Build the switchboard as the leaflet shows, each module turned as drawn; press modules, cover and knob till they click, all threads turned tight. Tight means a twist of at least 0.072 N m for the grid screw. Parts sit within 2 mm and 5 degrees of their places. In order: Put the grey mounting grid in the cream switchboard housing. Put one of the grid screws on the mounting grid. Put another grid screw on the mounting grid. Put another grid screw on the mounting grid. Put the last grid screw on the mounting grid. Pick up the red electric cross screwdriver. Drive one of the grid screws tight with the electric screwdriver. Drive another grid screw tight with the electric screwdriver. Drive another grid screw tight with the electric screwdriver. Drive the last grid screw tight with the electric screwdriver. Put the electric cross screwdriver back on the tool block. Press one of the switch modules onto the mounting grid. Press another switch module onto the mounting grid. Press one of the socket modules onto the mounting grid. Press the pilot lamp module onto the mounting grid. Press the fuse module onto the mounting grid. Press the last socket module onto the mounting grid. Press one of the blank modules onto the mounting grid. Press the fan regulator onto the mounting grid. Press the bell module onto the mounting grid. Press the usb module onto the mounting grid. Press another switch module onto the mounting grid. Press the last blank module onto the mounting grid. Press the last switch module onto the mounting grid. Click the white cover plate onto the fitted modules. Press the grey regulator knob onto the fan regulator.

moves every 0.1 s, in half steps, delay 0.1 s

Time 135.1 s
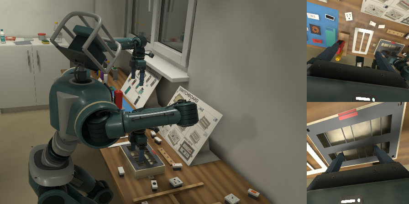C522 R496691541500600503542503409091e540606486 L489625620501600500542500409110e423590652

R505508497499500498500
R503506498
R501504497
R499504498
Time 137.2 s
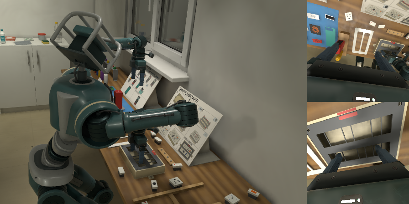C522 R496693541500600503542502409101e540607486 L489625620501600500542500409110e423590652

R502486499e496484498
R506476499500496500486
R530474503499472498500
R556478508497446499474
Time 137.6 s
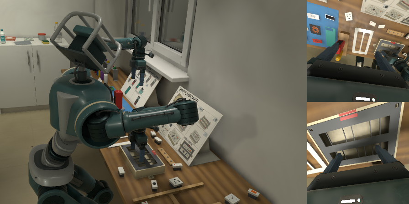C522 R497690541500600503543502410096e539604485 L489625620501600500542500409110e423590652

R576484510497430499500
R585490510499420498470
R590496509500412500500
R593498512498408501467
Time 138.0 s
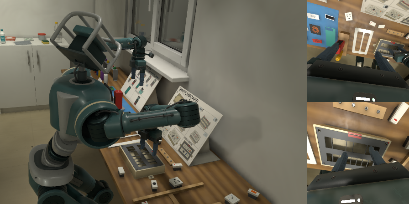C522 R512686543500600502581501441061e539603477 L489625620501600500542500409110e423590652

R596504512497408499500e503510489
R595512511499408498481e503514501
R574524507500428500500
R544534504500456500500
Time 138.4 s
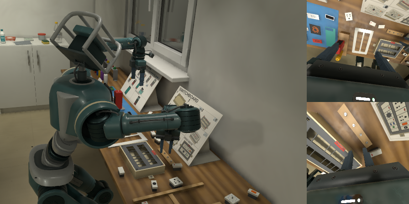C522 R533687545500600500600500507025e540607474 L489625620501600500542500409110e423590652

R518526503501480497500
R505510501501494497500
hold
R500500500500500500500
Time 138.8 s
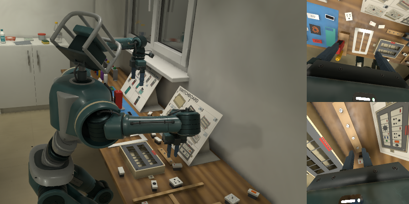C522 R539692546500600500596500527024e541610475 L489625620501600500542500409110e423590652

hold
R498500501500500500496
R498512501
R499530503500500500497
R499536503
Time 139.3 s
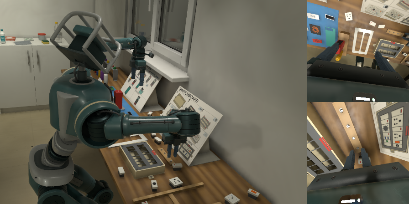C522 R539693546500600500596500528020e541611476 L489625620501600500542500409110e423590652

R498530501
R500516500
R500506500
hold
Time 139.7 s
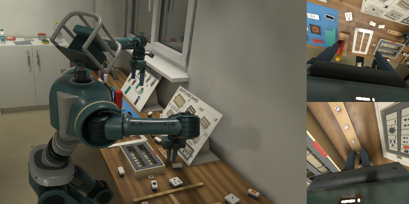C522 R539699546500600500596500528018e541614477 L489625620501600500542500409110e423590652

R499500498500502500482
hold
hold
hold
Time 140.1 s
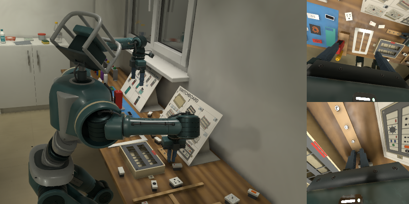C522 R539699546500600500596500527009e541614477 L489625620501600500542500409110e423590652

hold
hold
R501490502
R499480498
R490468483
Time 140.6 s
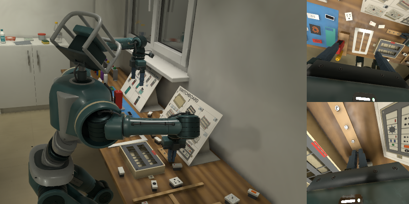C522 R539698546500600500596500527008e541614477 L489625620501600500542500409110e423590652

R479460468
R469456456500498500500
R464456447
R460460442e486470441
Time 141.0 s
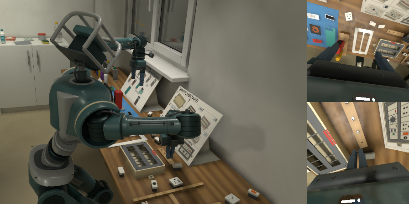C522 R535690540500600500596500527008e540609469 L489625620501600500542500409110e423590652

R459468440
R471492456
R487514478
R493516492
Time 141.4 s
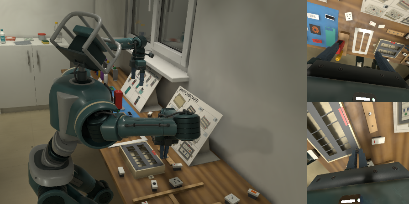C522 R527684528501600500596499527008e537605457 L489625620501600500542500409110e423590652

hold
hold
hold
R502510499
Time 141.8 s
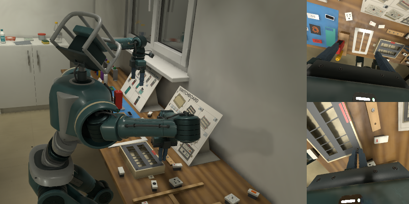C522 R526686527500600500596500527008e537606457 L489625620501600500542500409110e423590652

R500520500
R500520500
R500514500
R500510500
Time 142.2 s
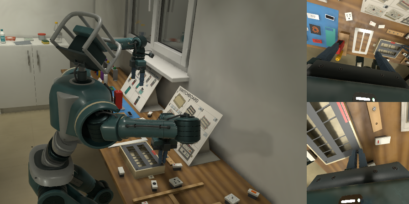C522 R526689527500600500596500528008e538608458 L489625620501600500542500409110e423590652

R500510500
hold
hold
R500502500500500500510
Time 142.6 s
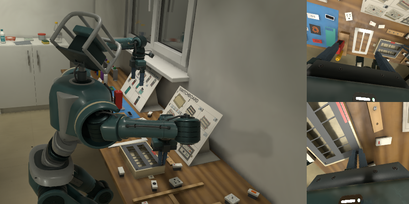C522 R526691527500600500596500527008e538608458 L489625620501600500542500409110e423590652

hold
hold
hold
L501502497500498500495
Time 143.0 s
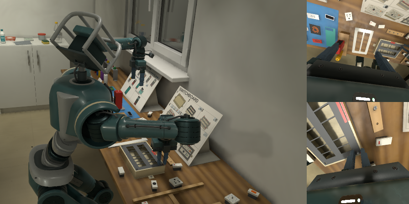C522 R526691527500600500596500527018e538609458 L489625620501600500542500409110e423590652

R500490500 L511514487500490500500
R506482499502502499503 L521532473500482500487
R530482491505508497500 L529548459500472500500
R557488482507516496506 L537558450500464500490
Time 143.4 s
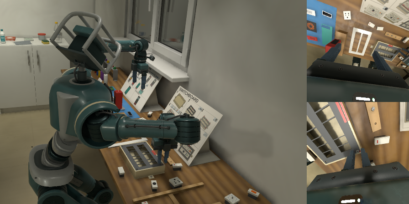C522 R527688527501600501597499526021e538608457 L492630616501600500551500414096e426590652

R573494477509520495500 L543564444500460500500e557488482
R581498475510522494505 L544566441500460500489
R590500471512524493500e483506456 L544566441499458498500
R598500469514526492505e482508459 L545566443499458498489
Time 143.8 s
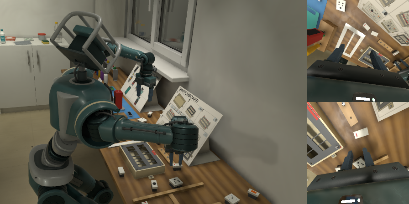C522 R547687521506599509599493508030e534609445 L503646602500600500578500437076e442588646

R603500469516526492500e484510465 L545566443500460500500
R600502468516526492505e486514469 L545566443500460500490
R600502468515526493500 L545566443499458498500
R601500470516526495505 L545566443499458498489
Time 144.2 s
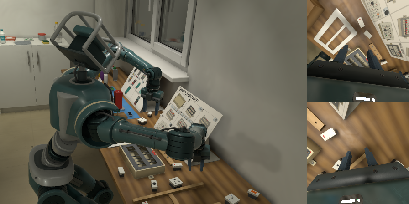C522 R567687515513597518599489489040e531611439 L512659590500600501592501460057e455589640

R601500470517526494500 L545566443499458498500
R601500467517526494505 L545566443499458498489
R601500467519526496500 L545566443499460498500e564526443
R601500470520526498505 L545566443500460500490e558528442
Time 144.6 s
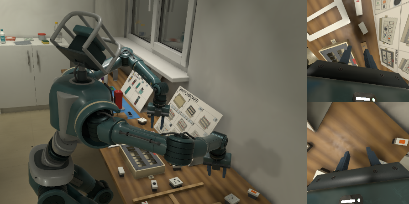C522 R589687508521594527594489468050e530615437 L521674577500600500600500492037e470594630

R601500470518526499500 L546564444500460500500e554534439
R599500471518524499504 L544560448499462498496
R599500471520524498500 L534548459499470498500
R596498473520522498503 L523532472501480497500
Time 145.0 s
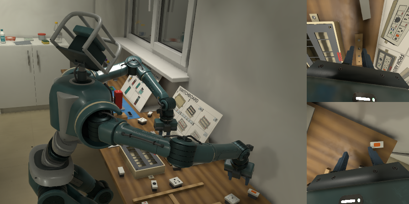C522 R612687501527589536586494449059e533620442 L530688565499600500598501521024e482601616

R575498478515518498500 L512516486502490499500
R550500486511512498500 L504504495500496500500
R525500494504506500500
R509500499
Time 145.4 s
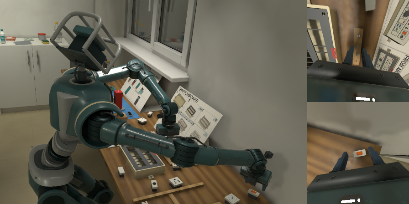C522 R626687496532585542579500439062e537626452 L533691562500600500596500528024e486605611

hold
hold
L499520498500502500496
L500540496500502500494
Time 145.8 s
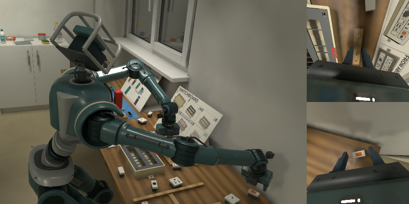C522 R627687496532585541579500439062e538626454 L533693562500600500596500527024e486605611

L501540497
L500528500
L500514500
hold
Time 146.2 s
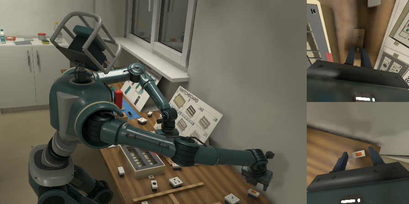C522 R627687496533585541579500439062e538626453 L533699561500600500596500527018e487609610

L500500500
L500500500500500500482
hold
hold
hold
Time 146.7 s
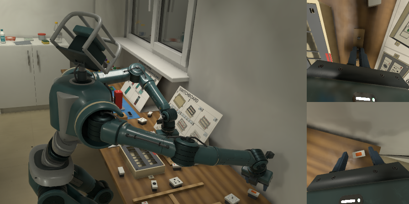C522 R627687496533585541579500439062e538626453 L533699561500600500596500527009e487609610

hold
hold
L500490500
L497478502
L476468510
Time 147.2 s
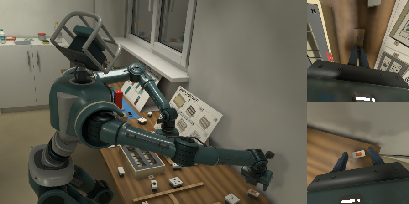C522 R627687496532585541579500439062e538626453 L532697562500600500596500527008e487608611

L452460517
L437454524
L426456528498500501500
L416460532e449450551
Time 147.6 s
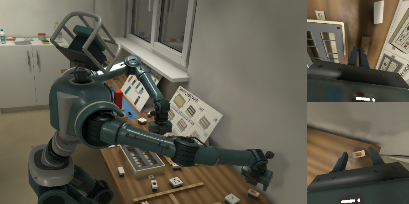C522 R627687496532585541579500439062e538626454 L522689566501600500596500527008e481601618

L415470533
L437498524
L466522513
L487520506
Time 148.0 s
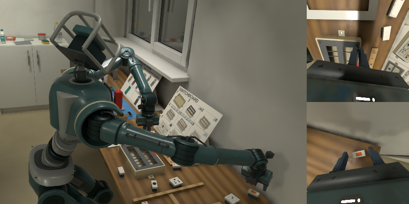C522 R627687496532585541579500439062e538626454 L507685572501600499596500527008e472593628

R500500500
hold
hold
L503510501
L504518500
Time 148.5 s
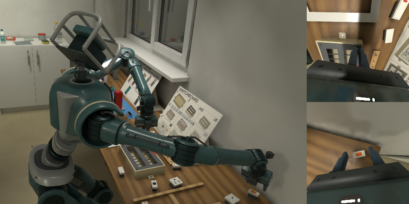C522 R627687496532585541579500439062e538626454 L506687572500600500596500527008e472594628

L503518501
L502514499
L500508500
hold
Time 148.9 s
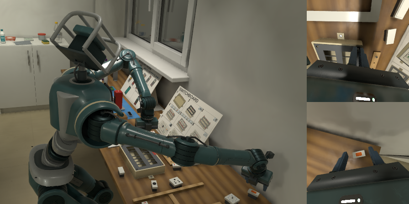C522 R627687496533585541579500439062e538626454 L506691572500600500596500527008e473596628

hold
L500502500500500500510
hold
hold
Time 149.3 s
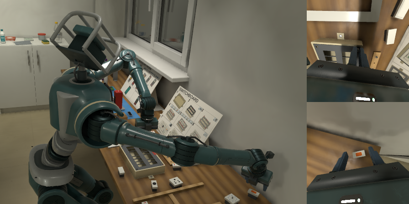C522 R627687496533585541579500439062e538626454 L506691572500600500596500527008e473596628

hold
L500494500
L500486500
L516482500500492500500
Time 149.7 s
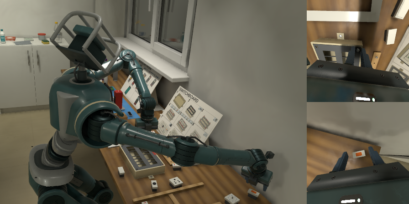C522 R627687496532585541579500439062e538626454 L506690572500600500596500527018e473596628

L545486497500482500503
L568498492500474500505
L581512491502468499500
L576518491502470499500e535520458
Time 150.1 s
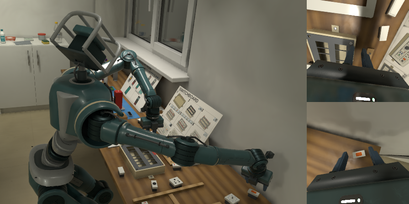C522 R627687496533585541579500439062e538626454 L515688571500600500592500539023e476597625

L560518492500476500500
L539512495500484500500
L518504499
hold
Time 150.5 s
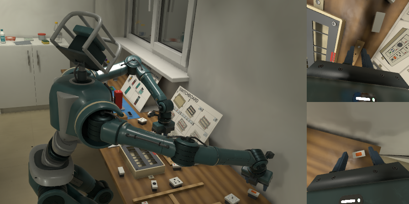C522 R627687496532585541579500439062e538626454 L528691570499600500583501555023e482601617

L500500500499500498500
hold
hold
L500518500500500500497
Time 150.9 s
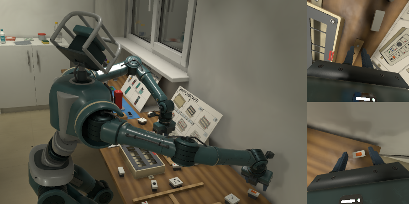C522 R627687496533585541579500439062e538626454 L529692570500600500583500556023e482602618

L501536502502500499495
L501536502
L500526500
L500514500
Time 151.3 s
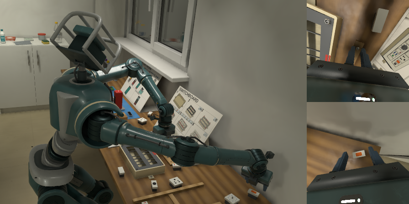C522 R627687496532585541579500439062e538626454 L529697570500600500583500556018e483605617

hold
hold
L500500500500500500482
hold
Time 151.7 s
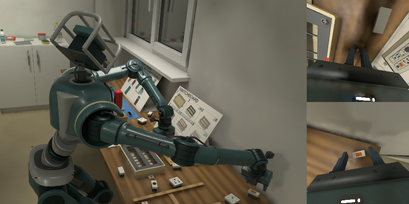C522 R627687496532585541579500439062e538626454 L529699570500600500583499556018e484606616

hold
hold
hold
hold
L500490500
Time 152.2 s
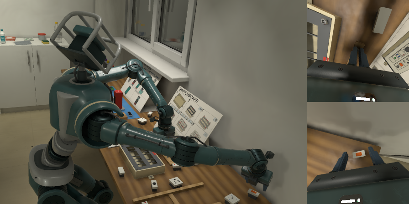C522 R627687496532585541579500439062e538626454 L529699570500600500583499556008e484606616

L497478499
L487458498
L474444495
L452450489
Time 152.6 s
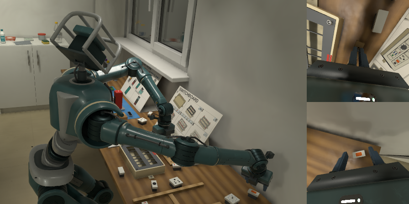C522 R627687496532585541579500439062e538626454 L528694570501600500583499556008e482603618

L431464486
L415480483
L405490482e476462510
L397498480498500501500e480466505
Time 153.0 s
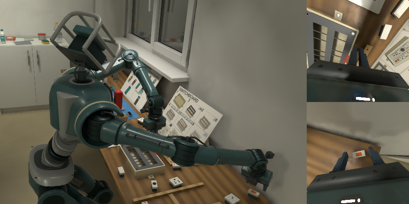C522 R627687496532585541579500439062e538626454 L514685567501600500583499556007e477594621

L394502480e484472500
L394504480
L399504479
L422506484
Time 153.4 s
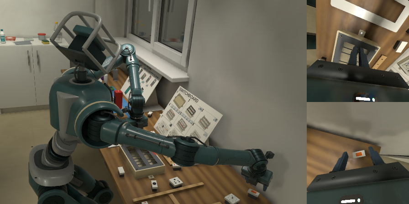C522 R627687496532585541579500439062e538626454 L488686562501600500583499556008e473585621

L450510490
L475506497
L492502498
hold
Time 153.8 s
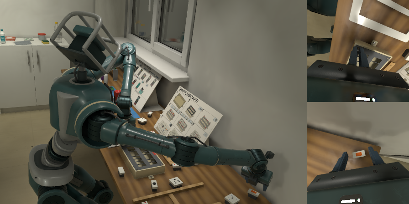C522 R627687496532585541579500439062e538626454 L478687560501600500583499556008e473585619

hold
L502510499499500503500
L503518498
L504518500501500502500
